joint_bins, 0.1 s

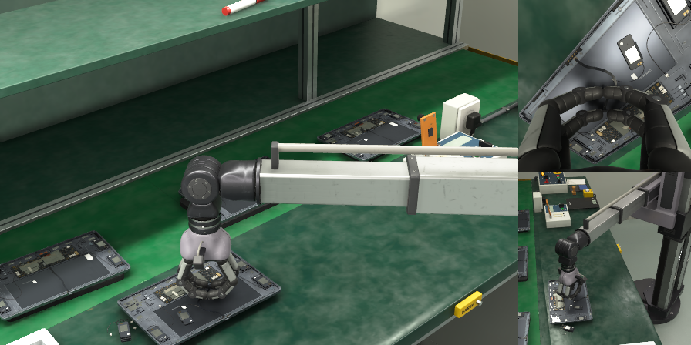R joints -90 239 239 3 -90 0, 38 959 23, -5 0 -100, -1 100 0, 0, tips 18 -8 130, 18 5 130, -18 10 131, -18 -10 131. Torso joints 699. Camera -1164 749 978, 87 8 -49, 8 -100 -2

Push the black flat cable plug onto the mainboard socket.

128 129 129 128 127 114 0 128 128 128 128 128 128 128 128 128 128 128 128 128
